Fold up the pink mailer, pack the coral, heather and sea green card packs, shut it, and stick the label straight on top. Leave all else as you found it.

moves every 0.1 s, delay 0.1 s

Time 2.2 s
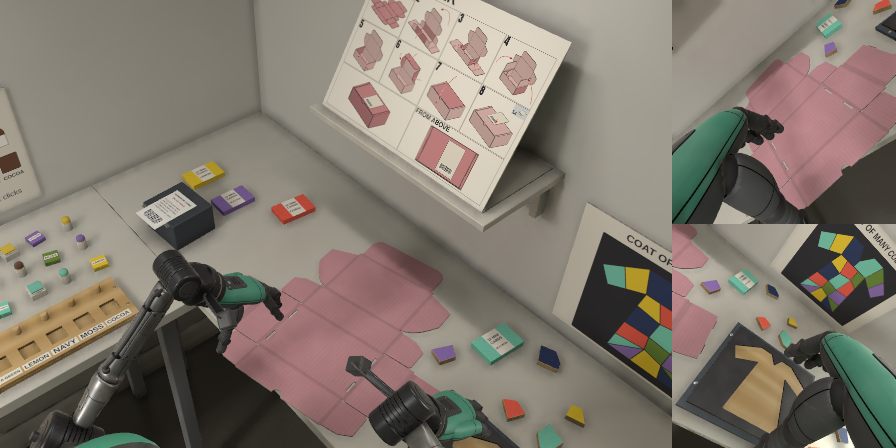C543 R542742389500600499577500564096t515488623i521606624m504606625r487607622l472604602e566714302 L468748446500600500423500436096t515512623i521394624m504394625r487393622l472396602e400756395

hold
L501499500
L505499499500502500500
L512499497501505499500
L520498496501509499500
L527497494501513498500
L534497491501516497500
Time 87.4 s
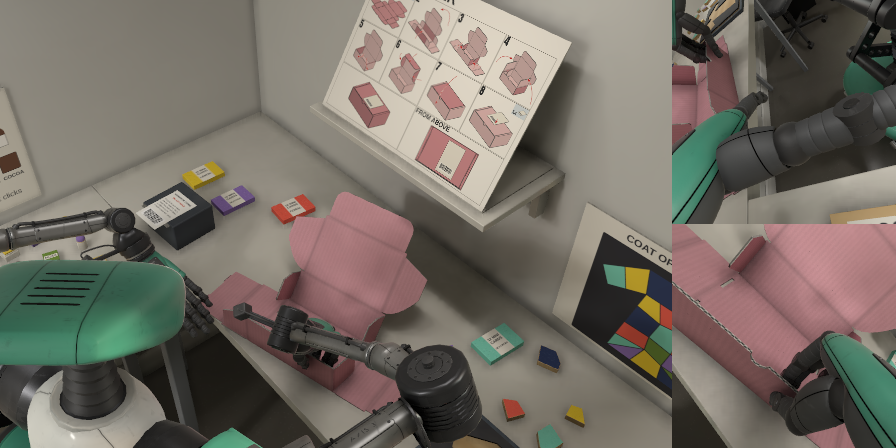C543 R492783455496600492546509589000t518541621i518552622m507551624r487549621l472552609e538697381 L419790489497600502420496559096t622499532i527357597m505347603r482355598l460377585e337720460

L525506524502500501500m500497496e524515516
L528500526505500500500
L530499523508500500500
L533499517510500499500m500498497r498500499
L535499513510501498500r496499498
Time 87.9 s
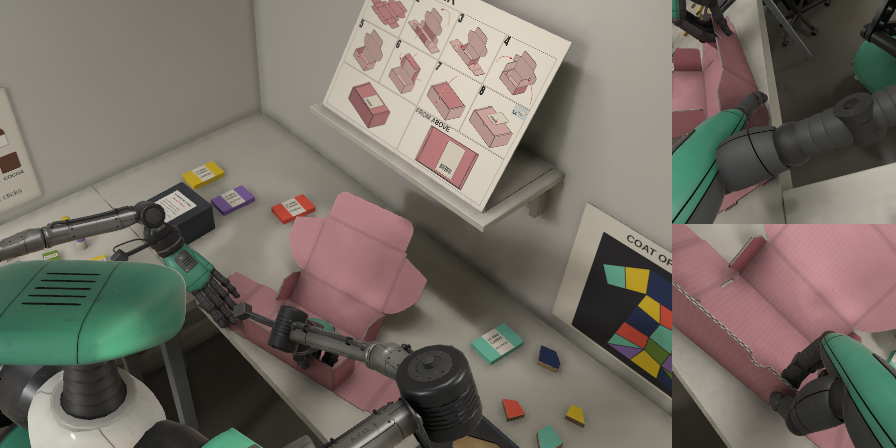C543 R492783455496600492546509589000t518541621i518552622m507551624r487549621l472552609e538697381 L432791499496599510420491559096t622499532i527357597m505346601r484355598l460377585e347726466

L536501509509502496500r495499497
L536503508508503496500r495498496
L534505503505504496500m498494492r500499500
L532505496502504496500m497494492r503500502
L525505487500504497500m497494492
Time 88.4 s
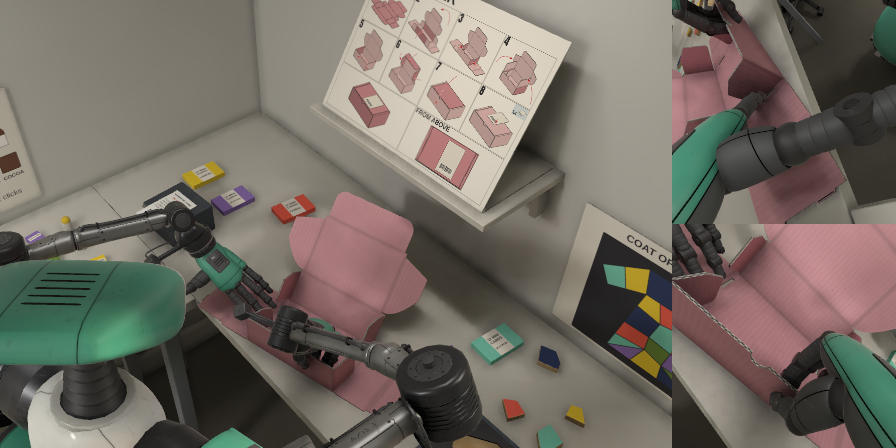C543 R492783455496600492546509589000t518541621i518552622m507551624r487549621l472552609e538697381 L449791502503597522422488562096t622499532i527357597m504345601r479353595l460377585e357731470

L516504479499504498500m498495492r502502502
L508503479499503499500m501497496
L503501485i500498499m502501502
L501500492i501499499m502502503
Li502498498m501504505
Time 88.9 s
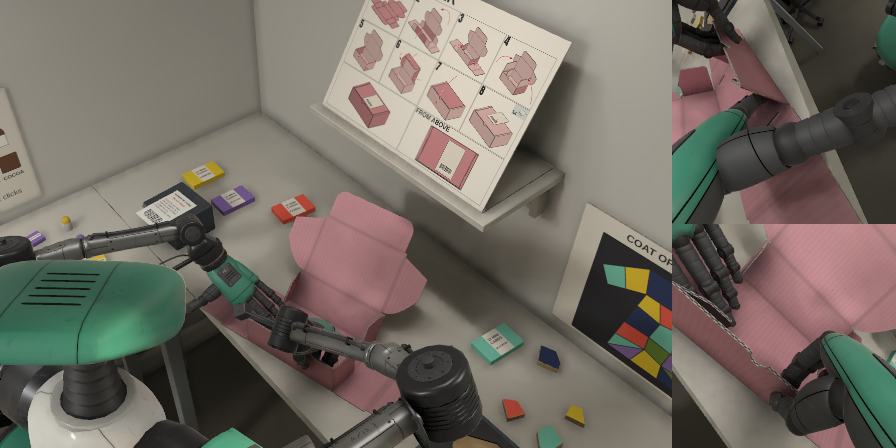C543 R492783455496600492546509589000t518541621i518552622m507551624r487549621l472552609e538697381 L455792494507597522425491565096t622499532i526357597m504342596r482355598l460377585e360734470

L501500502m500503504
L502498505499500500500i503499498m500503503
L502489510497498501500
L500478515495495502500
L494467516493491503500i499501500
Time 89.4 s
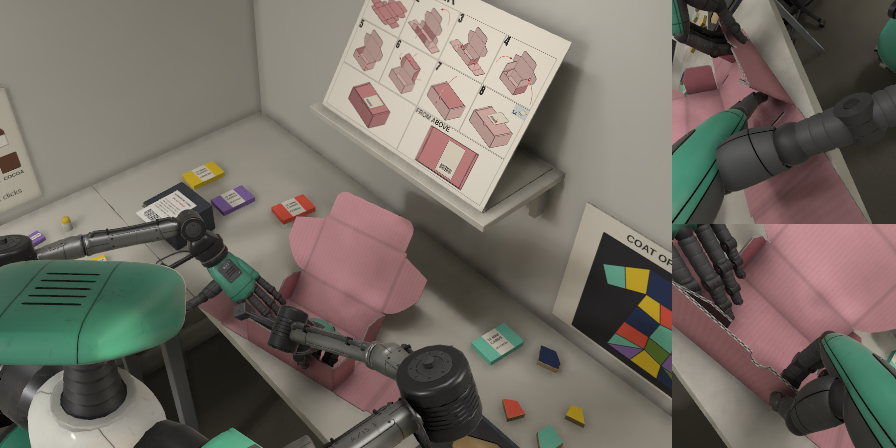C543 R492783455496600492546509589000t518541621i518552622m507551624r487549621l472552609e538697381 L455789496506598519423492564096t622499532i528356596m504347602r482355598l460377585e360733471

L485462512492489503500i497501501e491483502
L474465507492487503500i497501502e479480497
L464473504493484502500i499500501
L459482502494482502500
L459487500494482502500i501500500
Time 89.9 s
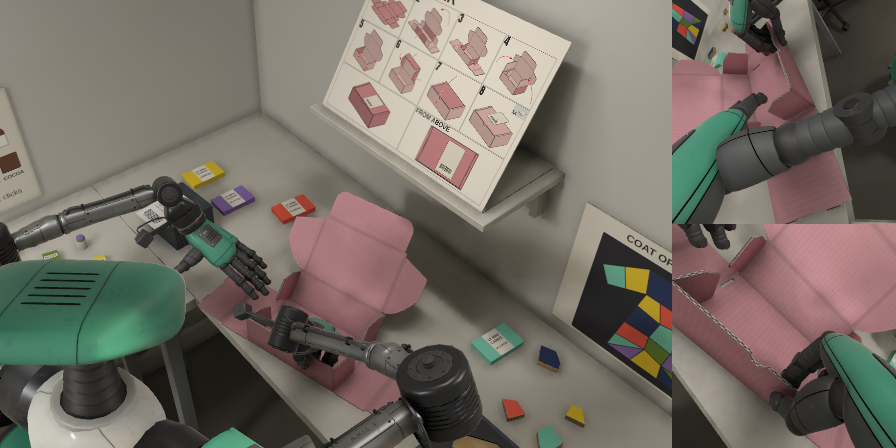C543 R492783455496600492546509589000t518541621i518552622m507551624r487549621l472552609e537697381 L443773499498600508411495545096t622499532i526357597m504347602r482355598l460377585e353725470

L467491499495485502500
L478494500497490502500
L490497501498495501500
hold
hold
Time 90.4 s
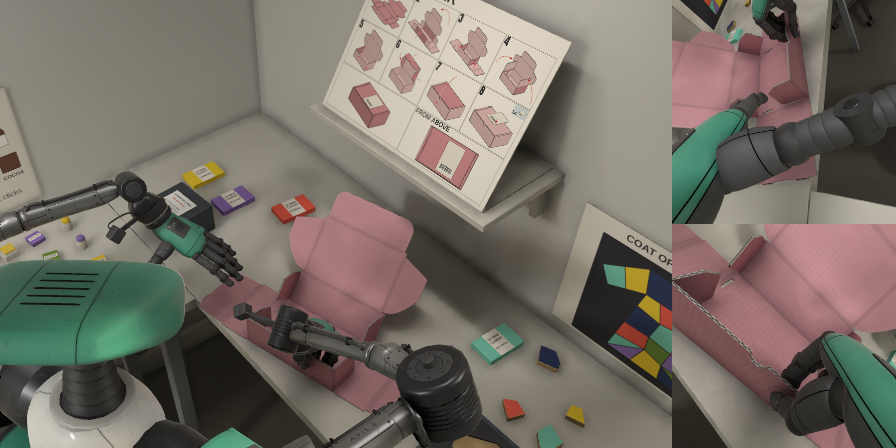C543 R492783455496600492546509589000t518541621i518552622m507551624r487549621l472552609e538697381 L430769498495600501404495528096t622499532i527357597m504347602r482355598l460377585e340718463

L501501501
hold
Lt497507512i499507508r502507507
Lt494511521i498507508r503515514
Lt493510520i498508508r504515513
Lt492510518i498510509r502517512
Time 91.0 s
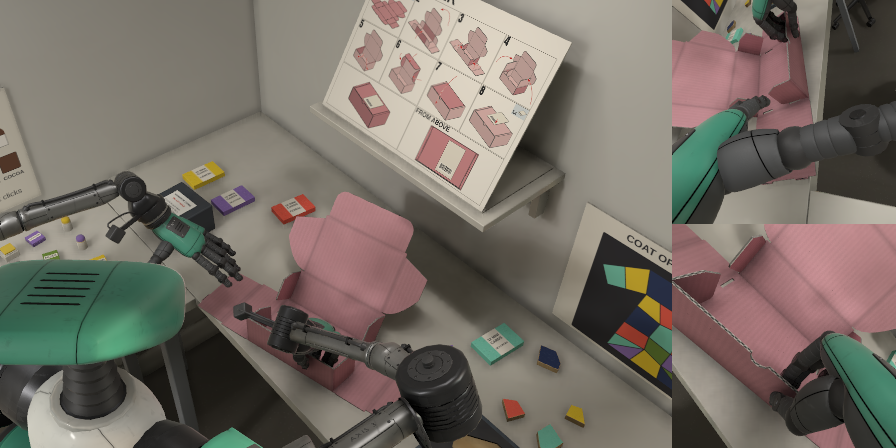C543 R492783455496600492546509589000t518541621i518552622m507551624r487549621l472552609e538697381 L430769498495600501404495528096t619505544i526362603m504347602r484363605l460377585e340718463

Lt489510518r500518510
Lt486511520r499518509
Lt485511518r500519507
Lt484509517r501519505
Lt486507513r501519504
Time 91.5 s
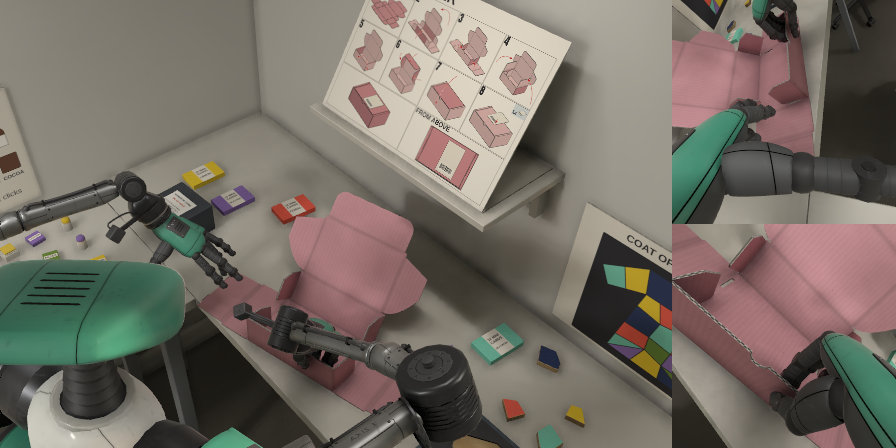C543 R492783455496600492546509589000t518541621i518552622m507551624r487549621l472552609e538697381 L430769498495600501404495528096t602520576i524372612m504347602r485391622l460377585e340718463

Lt483508512r501518502
Lt482508510r501514500
Lt483507509r501509499
Lt480504510r501507498
Lt478503510r500506498
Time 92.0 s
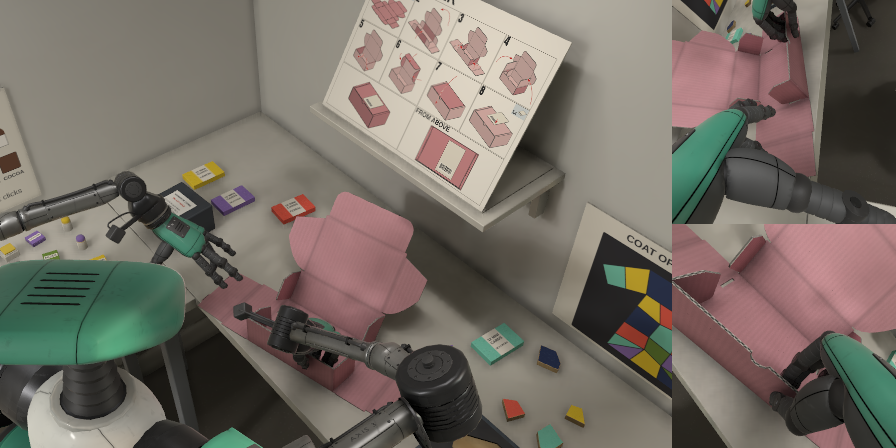C543 R492783455496600492546509589000t518541621i518552622m507551624r487549621l472552609e538697381 L430769498495600501404495528096t573529600i524372612m504347602r487418625l460377585e340718463

L506513507498498501500t478503508r500506498
R501513498 L513531515496495501500t485501505r500504498
R501514498 L521538523493493502500
R501514498 L527531529491491502500
L531518533490490503500
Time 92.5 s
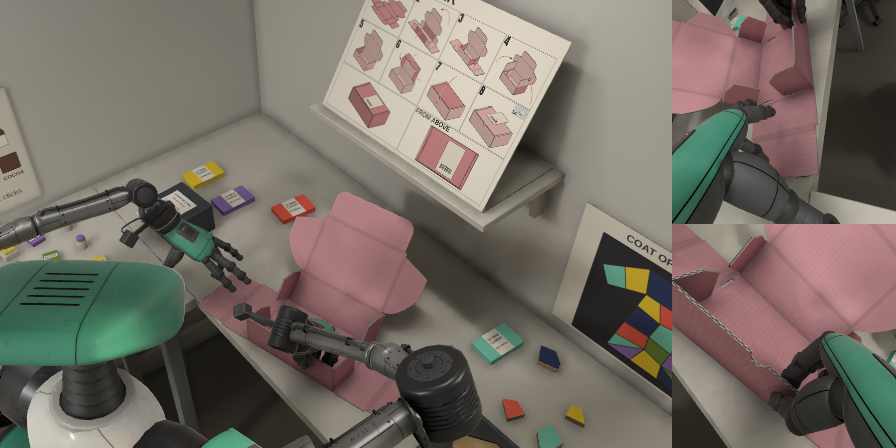C543 R492783455496600493546509589000t518541621i518552622m507551624r487549621l472552609e538697381 L434778503494600496403495523096t547532610i524372612m504347602r487426622l460377585e347724467

L534510535489489503500e551512519
L535505536489489503500e556506517
L536503536490489503500e561502515
L535503525492493502500e557500509
R501514498 L533504511495498501500
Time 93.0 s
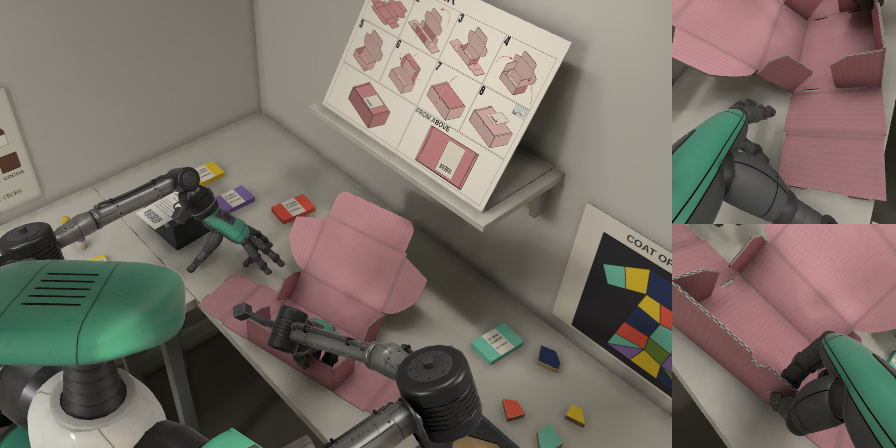C543 R492783455496600492546509589000t518540621i518552622m507551624r487549620l472552609e538697381 L451783519491597476400492506096t547532610i524372612m504347602r487426622l460377585e374730475

L530506498498503501500
L529507491500506501500
L525505487500505501500
L520503485499502501500
L510499484498495503500
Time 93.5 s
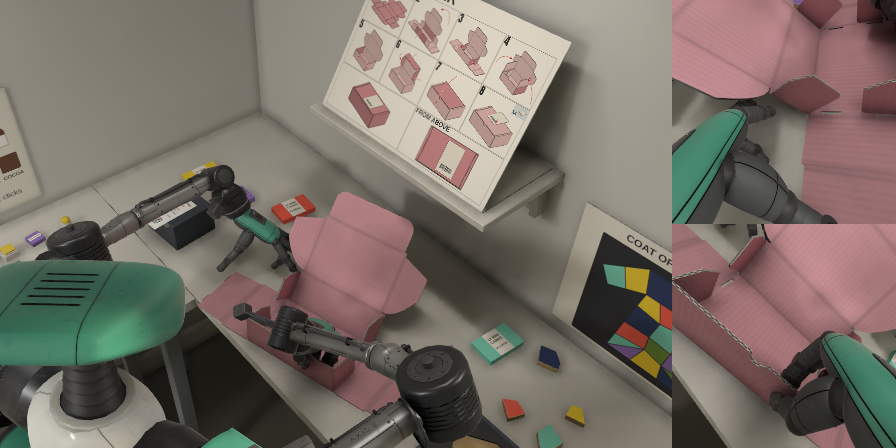C543 R492783455496600493546509589000t518540621i518552622m507551624r487549620l472552609e538697381 L466785517488595471401491510096t547532610i524372612m504347602r487426622l460377585e392731476

L501495482497488505500
L496491480496483506500i501499499
L495490479495481506500i503496496
L497490480495481506500i505494495e473493500
L498492482494482506500i507495496
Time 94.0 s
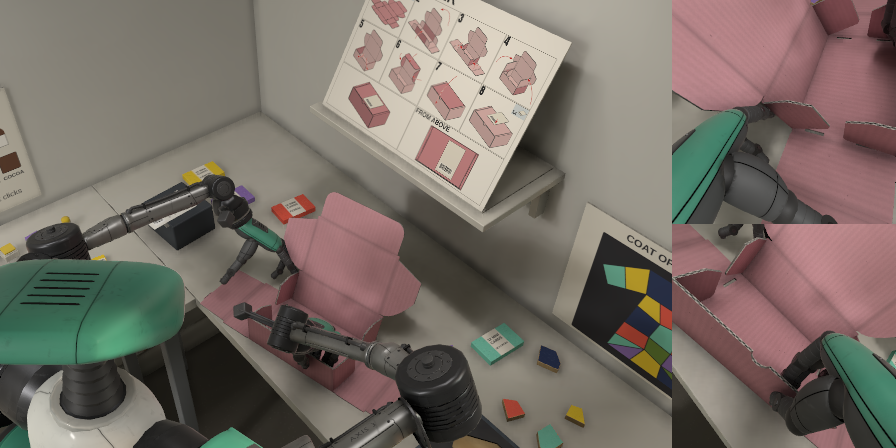C543 R492783455496600492546509588000t518541621i518552622m507551624r487548620l472552609e538697381 L466782508488593464402483490096t547532610i522372612m504347602r487426622l460377585e380731476

L500493483494482505500i508498499
L501494484493482505500i508503502
L503493485493483505500i507508506
L504494486493483505500i506512508
L505495488494486504500i505511508
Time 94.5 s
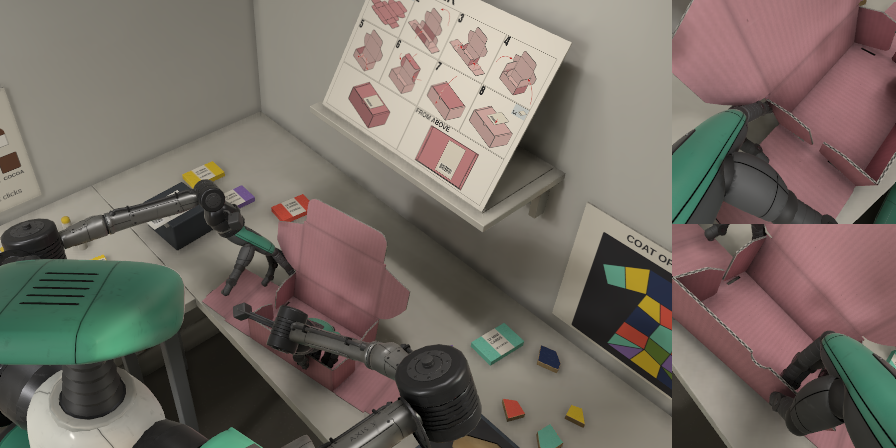C543 R492783455496600493546509588000t518540622i518552622m507551624r487548620l472552609e537697381 L465779499493587452413471460096t547532610i525368609m504347602r487426622l460377585e371728475

L504496491495490503500i503512508
L503498494497495502500i501513508
Li500511507
Li499508505
Li500505503
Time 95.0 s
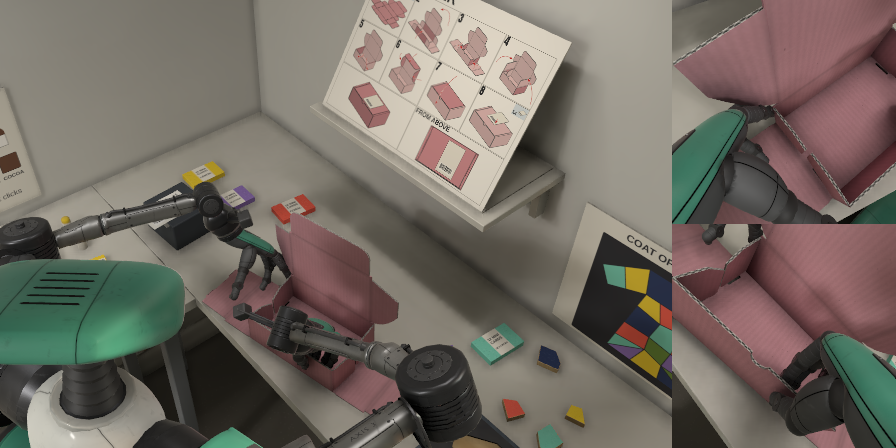C543 R492783455496600493546508588000t518540622i518552622m507551624r487548620l472552609e537697381 L466777495499584446423465447096t547532610i524373613m504347602r487426622l460377585e369727475

Li501500500
Li502499499
Li503500499
Li504501500
Li505506504
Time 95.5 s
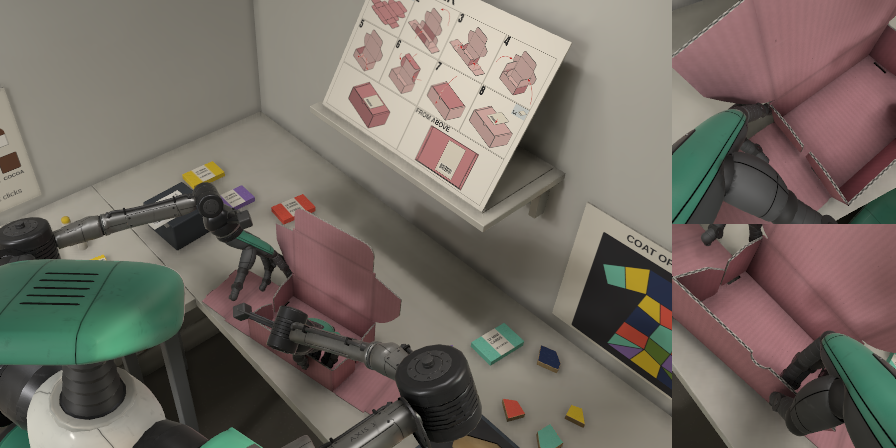C543 R491783455496600493546508588000t518540622i518552622m507551624r487548620l472552609e537697381 L466777494498584446423464447096t547532610i523369609m504347602r487426622l460377585e369727475

Li505510508
Li505507506
Li505508506
Li504511508
L506501498499499500500i503512508
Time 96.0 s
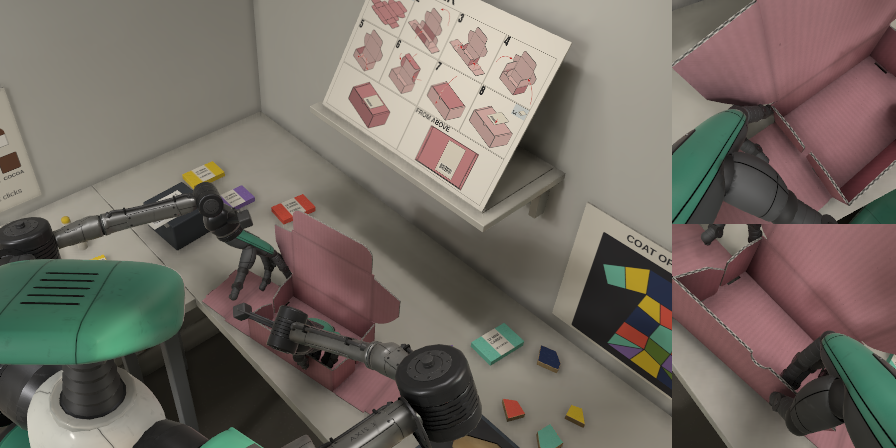C543 R492783455496600493546509588000t518540622i518552622m507551624r487548620l472552609e537697381 L466777494498584446423465447096t547532610i525371611m504347602r487426622l460377585e369727475

L514502495498494499500i502509506
L519504490498489499500i502506504
L517506484498486499500i505498498
L511509482500487497500i508494495
L505515485505491494500i512494495e483502495
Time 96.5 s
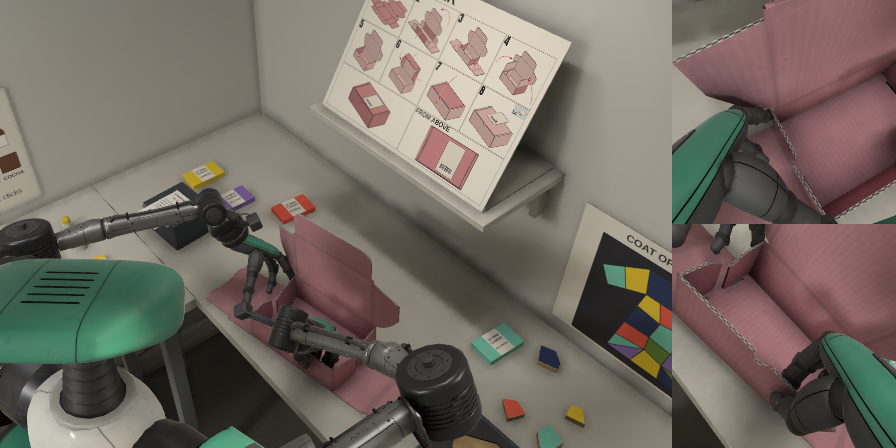C543 R492783455496600492546509588000t518541621i518552622m507550624r488547620l472552609e538697381 L471777492509583445432465435096t547532610i521373613m504347602r487426622l460377585e369728475

L503520489508496491500i514494495
L502522492509500491500i514495495
L502522495507503494500i511502500
L502520497i507507505
L502518497501503500500
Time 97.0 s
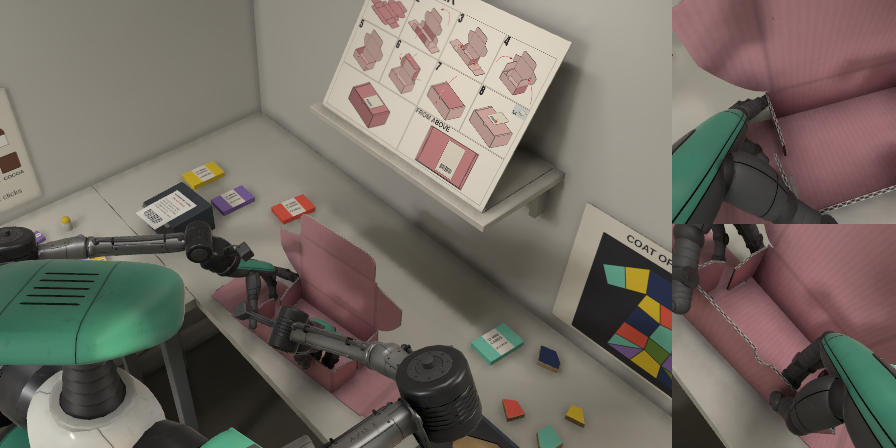C543 R492783455496600493546508588000t518541621i518552623m507551624r488547620l472552609e538697381 L472785488526587458437482424096t547532610i530360601m504347602r487426622l460377585e361730472

hold
Lt502500500r499496502
Lt505499500r498494502
Lt505498500r497492503
Rt502529485i502487494m498490495 Lt502499499r496490503
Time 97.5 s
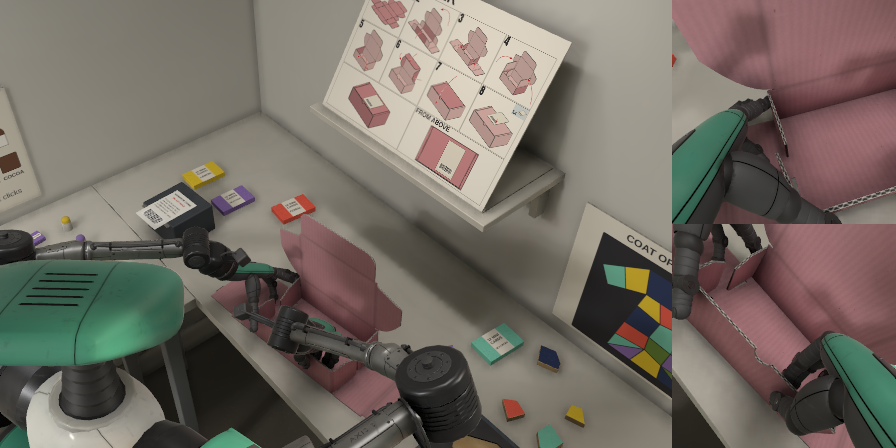C543 R492783455496600493546508588000t518541621i518553623m507551624r488547620l472552609e538697381 L472786489529587460437486424096t551530610i531362603m504347602r488428621l460377585e360731471

R499512498t501512495i501495498m499496498 Lt497501499r496489503
R500509498t500499500i499500500m501500500r500501500 Lt500500499r495487502
R500507499t500499500i498500500m502501500l500502500 L501514495497504503500
R501503500t499499500i499501500m501502500r500503500l500503500 Lt485502504i505508507r500496500l501499500
Rt499499500i499502500m501503500r500503500l500503500 Lr501494501
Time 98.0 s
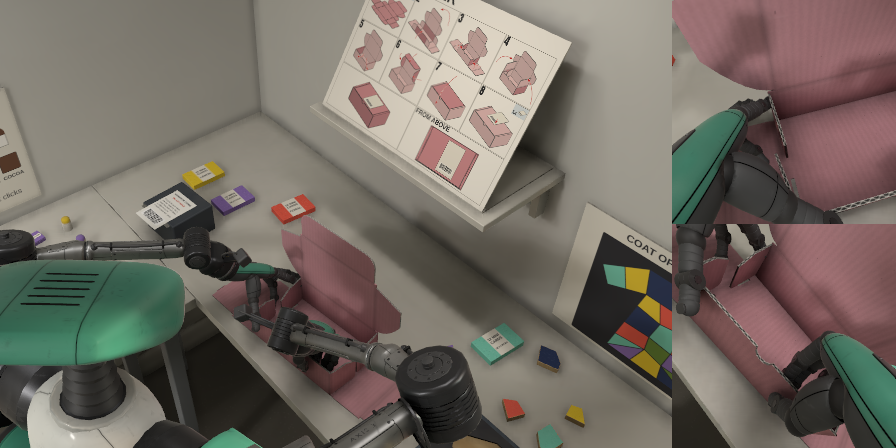C543 R492784454496600491546510588000t518538622i518554623m506551624r488547619l472552609e538698381 L473786489529587460437486424096t552531608i531363604m504347602r487428621l460377585e360731471

R501499500t499496500i499506500m501507500r499507501l500506500 Lt483501503r501491502
R501499501t498487501i500514501m501516501r499518502l500515500 Lt482501501r499490503
R501498501t497482502i501517502m500514501r500516501l500514500 Lt486501501i504505504r498491503l500500499
R501491501t497485502i502512502m499512501 Lt495500501i505504502r496491503
R501482501t499495501i501505501m498507500r501509500l500508500
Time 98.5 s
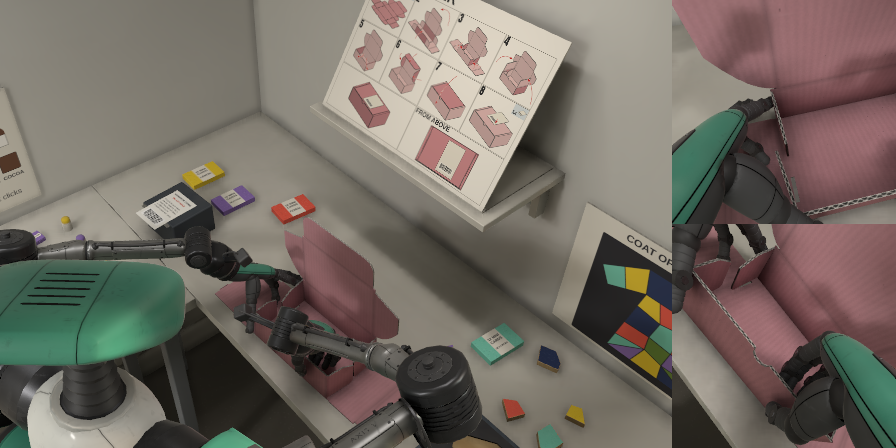C543 R492784454496600491546510588025t516526623i519567624m506565625r487564621l472567609e538698381 L473786488527587459436485425096t532533611i534364605m504347602r489426621l461376585e361731472

R503470499i501501500m499504500 Lt489498502i505505503r497499501l501500500
R506465495i501500500m499502500r500505501e504481485 Lt486496503i506504503r496498501
R516468487500499500500t500501500e509480473 Lt488495503r494498501
R525478480500497500500 Lt496496502r493495502
R530489478501493500500 Lt501499501r493492503
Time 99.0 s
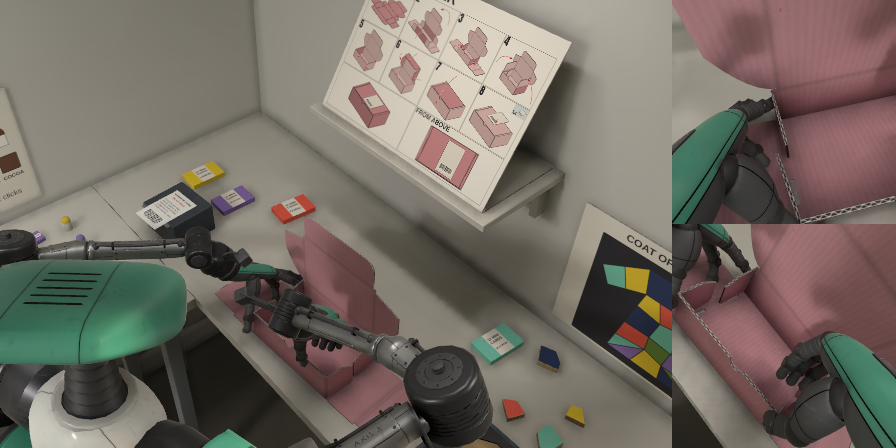C543 R494770451496600491546510588036t515521624i521572625m504572625r488573622l472575609e540690374 L473786488528587459435486425096t519530614i534365606m504347602r489428620l462377584e361731472

R529501480502488500500 Lt504502499r493491503
R527506485504484500500
R525509488505482500500 Lt487501497r501496502
R523510489505481500500 Lt486501498r502493502
R523511489505480500500 Lt490501498r503491503
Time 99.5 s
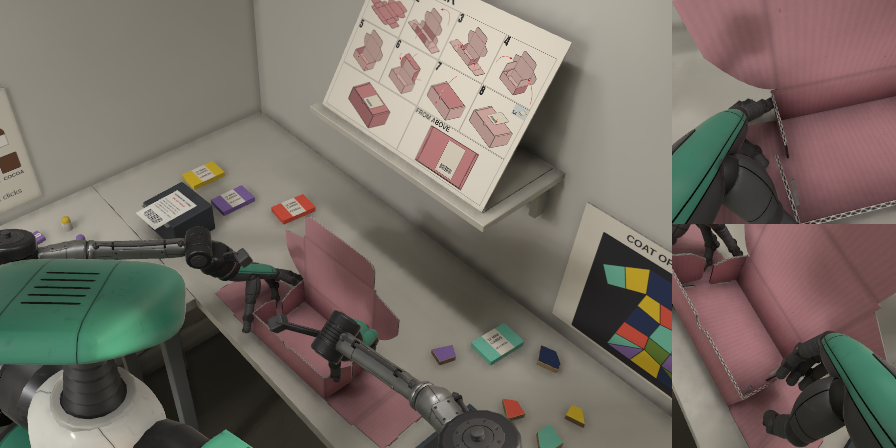C543 R508769442497600496526505596036t515521624i521572625m504572625r488573622l472575609e547693351 L473786488528587459435486425096t516531614i534366606m504347602r487428621l462377585e361731471

R523510490505480500500 Lt498501499i505503502r500489503
R524510489504480501500e501515467 Lt504501500i505503502r496488503
R524510489504480501500e500515470 Lt505500501i506503502r493487503
R524511490505480500500e499516473 Li507504502r492486502
R524510490506480500500e498514478 Lt499498501r492486502
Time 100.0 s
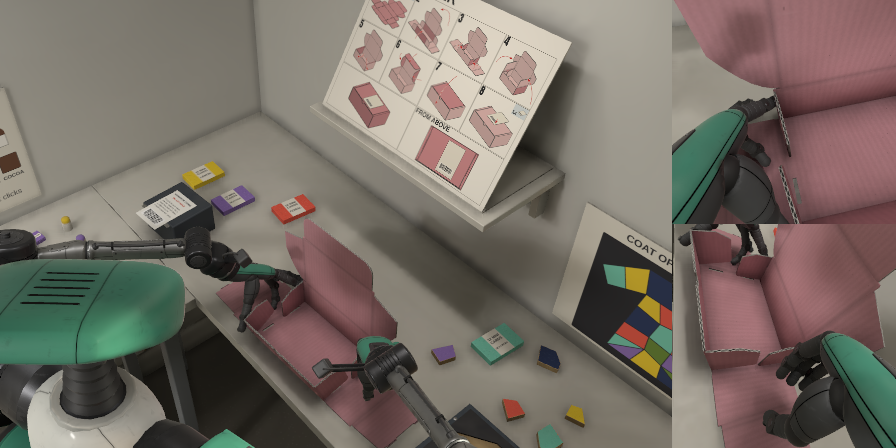C543 R519774436495600503492497600036t515521624i521572625m504572625r488573622l472575609e548701334 L473786488527587459435485425096t508531613i538366606m504347602r490428620l462377585e361731472

R524510490505480500500e498512483 Lt495497501i508504502r492485502
R524511490505480500500 Lt494496501r492486502
R523510490505480500500 Lt496497501r492488502
R523510491505480500500 Lt499500500r492489502
R520509491505481500500 Lt507503500r493491503
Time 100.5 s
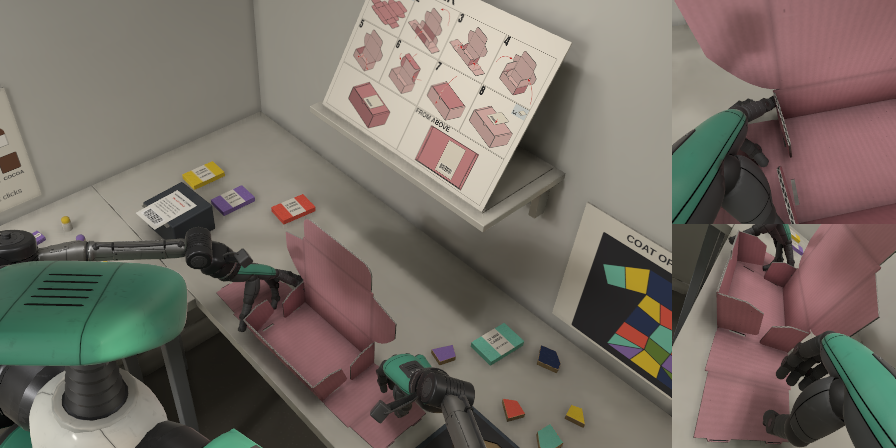C543 R531779431493599511459487590036t515521624i521572625m504572625r488573622l472575609e547707326 L473786488528587459436485425096t501527614i539367606m504347602r487427620l462377585e361731472

R513506495504487500500 Lt505504499r495492503
Lt502503498r497493503
Lr499493503
Lt500503497r500494503
Lt502502499r501494503
